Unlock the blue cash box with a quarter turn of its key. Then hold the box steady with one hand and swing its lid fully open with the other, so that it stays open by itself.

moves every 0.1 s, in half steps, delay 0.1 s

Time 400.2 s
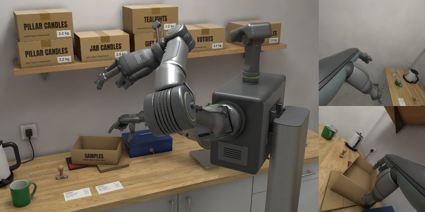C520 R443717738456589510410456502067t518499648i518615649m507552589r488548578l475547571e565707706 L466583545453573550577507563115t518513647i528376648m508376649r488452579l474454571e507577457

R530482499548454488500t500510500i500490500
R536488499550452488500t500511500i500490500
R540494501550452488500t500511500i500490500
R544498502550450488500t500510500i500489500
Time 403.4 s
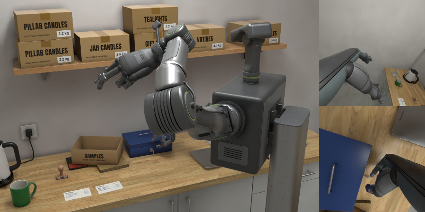C520 R494735749419559496559580497014t518533648i518578649m508552588r488548579l474547571e592711718 L466583545453573550577508563115t518513647i528376648m508376649r488452579l474454571e507577457

R504500500
hold
hold
R498514502
R494528504
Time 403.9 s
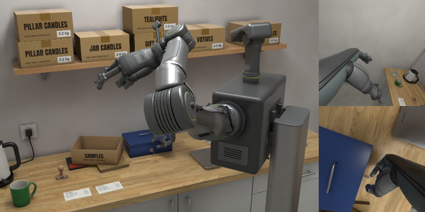C520 R495736749420559495560580499014t518533648i518578649m508552588r488548579l474547571e592711717 L466583545453573550577508563115t518513647i528376648m508376649r488452579l474454571e507577457

R490540504
R488542502
R490538500
R492534498
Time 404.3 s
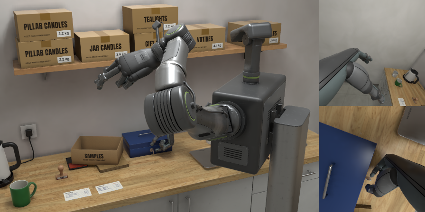C520 R492742750420559495560580499014t518533648i518578649m508552588r488548579l474547571e591712716 L466583545453573550577508563115t518513647i528376648m508376649r488452579l474454571e507577457

R494526498
R496522498
hold
hold
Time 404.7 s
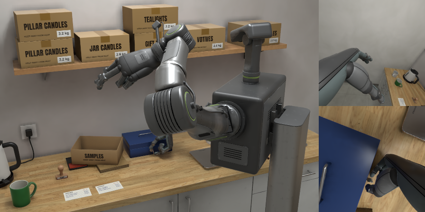C520 R491747750420559495560580499014t518533648i518578649m508552588r488548579l474547571e590713713 L466583545453573550577508563115t518513647i528376648m508376649r488452579l474454571e507577457

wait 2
Rt500504500i500496500
Rt500506500i500494500
Ri500494500
Rt500505500i501494500
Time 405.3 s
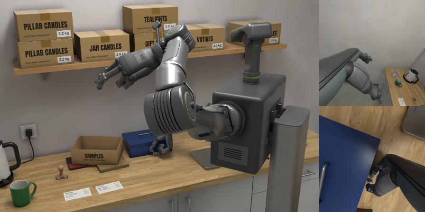C520 R491748749420560495560580499009t518536648i518575650m508552588r488548579l474547571e590713713 L466583545453573550577508563115t518513647i528376648m508376649r488452579l474454571e507577457

Rt500505500i501494500
Rt500500499i501494500
Rt501507498i501493498
Rt502520493i503481492m500500497r500500497l501500498
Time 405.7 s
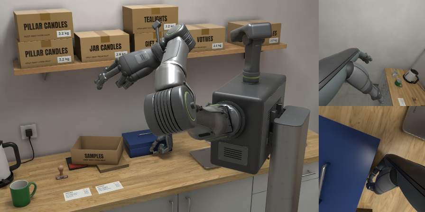C520 R491748749420560495560580499004t518539648i519570650m507552588r488548579l474547571e590713713 L466583545453573550577508563115t518513647i528376648m508376649r488452579l474454571e507577457

Rt503532487i505471485m500500496r500500496l501501497
Rt504534485i505471485m500500496
R502500500500506506500i505470485m500500496r500500496l501501497
R504504500496514514500m500500496l501501497
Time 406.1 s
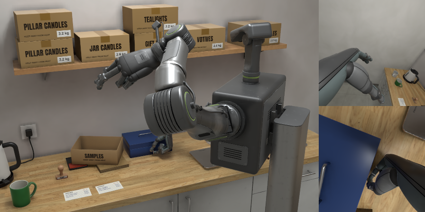C520 R491748749420560495560580499000t518542647i521566649m507552585r488548575l475547568e589713713 L466583545453573550577507563115t518513647i528376648m508376649r488452579l474454571e507577457

R506506498495524522500t504531487m500500496r500500497
R508506496491530526500m500500496r500501497l500500497
R508506496489534528500
R506506496487536528500m500500497r500501497l500500497
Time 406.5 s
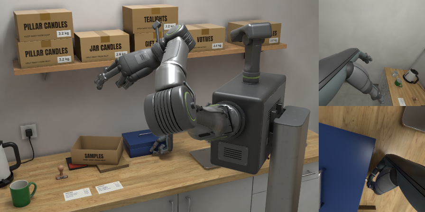C520 R491748749415552503552585491000t518543647i520565648m508552579r488548571l475548564e594716711 L466583545453573550577507563115t518513647i528376648m508376649r488452579l474454571e507577457

R506506496485536529500m500501497r500501497
R506504494485536529500
R504504496483536527500m500501498r499501498l500501499
R504504494479536525500
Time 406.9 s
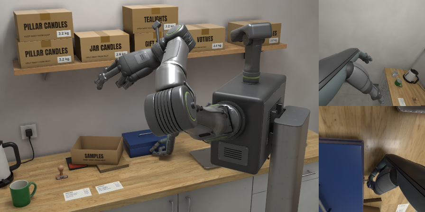C520 R491748749410539517535590475000t518544647i520564648m508553576r489549568l475548562e601719707 L466583545453573550577507563115t518513647i528376648m508376649r488452579l474454571e507577457

R504504496477534525500
R504506496475534525500t506529487r500502499
R504506496475532523500
R504506496475528519500
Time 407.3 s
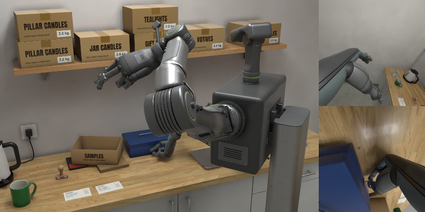C520 R491749749410530531516590458000t516545646i521563648m508553575r488550567l474549561e605721703 L466583545453573550577507563115t518513647i528376648m508376649r488452579l474454571e507577457

R504506498475524515500
R504506498476520513500t509530487i504475487
R504506500482516511500
hold
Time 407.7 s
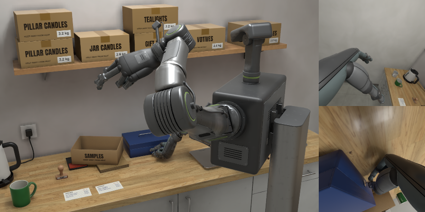C520 R490749749412528540501583445000t514545646i521562647m508553575r488551566l474549561e608722702 L466583545453573550577507563115t518513647i528376648m508376649r488452579l474454571e507577457

Rt512530487i504477488
hold
hold
Rt507516495i502488495
Rt499500500i499500500
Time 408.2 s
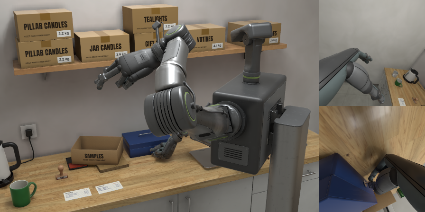C520 R490749749413527542497581441000t514545646i521562647m508553575r488551566l474549561e608722702 L466583545453573550577507563115t518513647i528376648m508376649r488452579l474454571e506577457

Rt500499500i500501500
hold
Rt502501499i500502500
Rt502501499
Rt503497500i499506501m500500501r500500501
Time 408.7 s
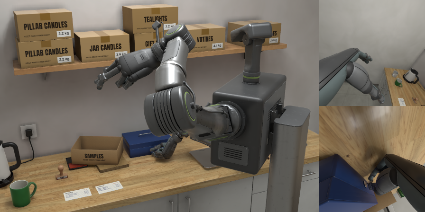C520 R491750749413527542496581441000t512541647i521563647m508553575r488551566l474549561e609723701 L466583545453573550577507563115t518513647i528376648m508376649r488452579l474454571e507577457

Rt505495501i498508501m500500502r500499502l501498503
Rt507495501i498508501m500498508r500497507l501498507
Rt507496501i498508501m500499505r500498504l500499505
R504498500t506497501i498508501m500499508r500497505l500499503
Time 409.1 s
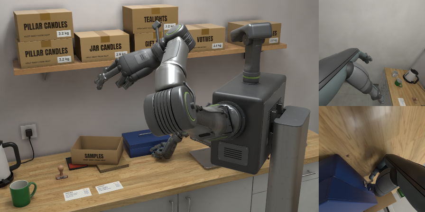C520 R491750749413527542497581441006t515537647i519568648m508553578r488550570l475547564e609722702 L466583545453573550577507563115t518513647i528376648m508376649r488452579l474454571e507577457

R508490502t506499501i499508501m500500506r500498504l500500502
R510488502t504500501i499508501m500500506
R512488504i499505501r500500502l501500502
R508490504t501501501i500499501r500500502l500500502
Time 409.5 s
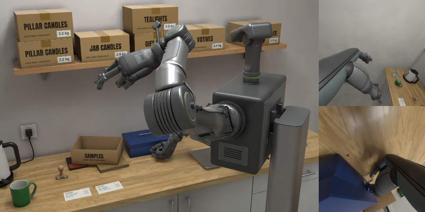C520 R491749749413527542497581441012t520535648i518577649m508552587r488547576l474547568e609722702 L466583545453573550577507563115t518513647i528376648m508376649r488452579l474454571e507577457

R506492504i500497500r500501502l500500502
Rt499500500i500496499
Rr500501501l501499501
Rt498499500i500499500
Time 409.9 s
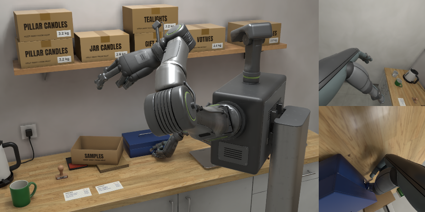C520 R492748749413527542497581441009t521537649i518576649m508552588r488547578l474547570e610722703 L466583545453573550577508563115t518513647i528376648m508376649r488452579l474454571e507577457

Rt498499500
hold
Rt499500500
R502498498
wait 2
Rt499505500i500499500
R500500498498502502500t500506500
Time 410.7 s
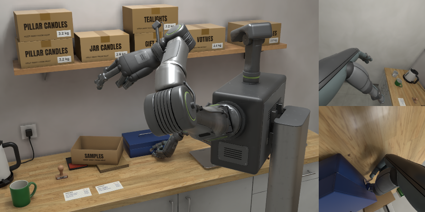C520 R492747749413527542496581441009t518536648i518575649m508552588r489548578l475546571e610722703 L466583545453573550577508563115t518513647i528376648m508376649r488452579l474454571e507577457

R500502498498504502500t500506500
R502502498496504504500t500506500
R502502498496504504500t500502499i500499499
R502504500496506504500t501514495i502487496m500500498r500500499l500501499
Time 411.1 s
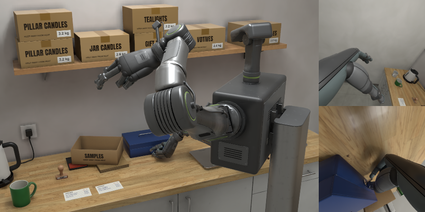C520 R492748749414526543494580440003t518542649i518574649m508552588r489548578l475546571e610722702 L466583545453573550577508563115t518513647i528376648m508376649r488452579l474454571e507577457

R502506500496506504500t503526489i504475491m500500496r500500496l500500497
R502508498496506504500t504531486i505472488l501500497
R502510498496506504500t507533485i505474487m500500496r500500496l501501497
R502510498t510530487i504481490m500500496r500500497l501501497
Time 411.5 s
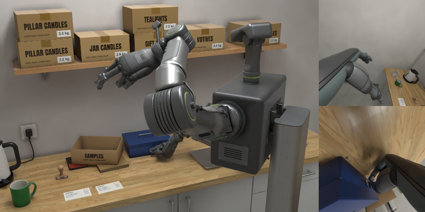C520 R492748749415525546490579439000t511547646i521558644m508552584r489548575l475547568e611723701 L466583545453573550577508563115t518513647i528376648m508376649r488452579l474454571e506577457

Ri502487493m500500496r500500497l500501497
R504508498498502500500m500500496r500500497l500500497
Rt512529488i501493497m500500496r500501497l500500497
Rm500500496r499501497l500501497
